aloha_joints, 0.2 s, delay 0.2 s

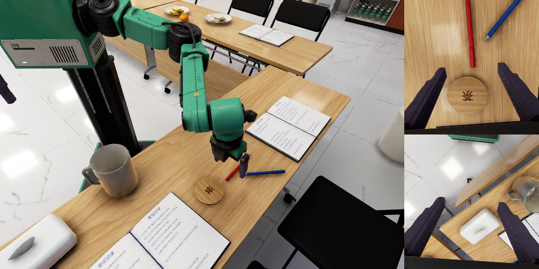R joints 119 20 -96 82 -64 98 -118, 390 5 1052, 0 0 -100, 0 100 0, 80. L joints 64 70 -69 70 74 -92 -44, 426 545 824, -15 15 -98, 69 73 0, 78. Torso joints 691. Camera 788 441 1337, -69 4 -72, 5 100 1
[1.123, 1.218, -1.206, 1.230, 1.299, -1.614, -0.763, 0.98, 2.072, 0.354, -1.668, 1.428, -1.117, 1.715, -2.058, 1.00, 0.691]

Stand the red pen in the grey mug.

[1.021, 1.174, -1.229, 1.162, 1.291, -1.478, -0.771, 0.45, 2.072, 0.355, -1.668, 1.430, -1.117, 1.715, -2.058, 1.00, 0.691]
